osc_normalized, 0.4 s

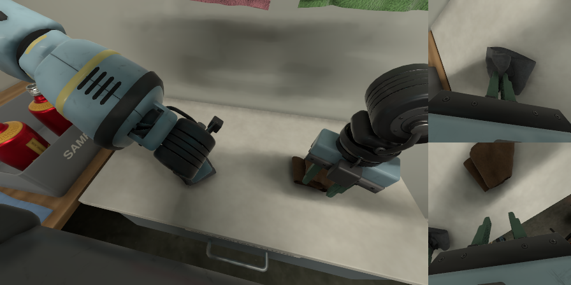R 413 -174 895, 0 0 -100, -43 -90 0, 39. L 450 134 847, 46 21 -86, -54 -70 -47, 7. Base. Head 12 50. Camera 216 16 1219, 63 13 -77, 21 -98 0

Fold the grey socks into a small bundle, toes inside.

[0.000, 0.000, 0.000, 0.000, 0.000, 0.000, 0.29, -0.046, -0.090, -0.142, 0.240, 0.055, -0.164, 0.92, 0.000, 0.000, 0.000, 0.000, 0.000]
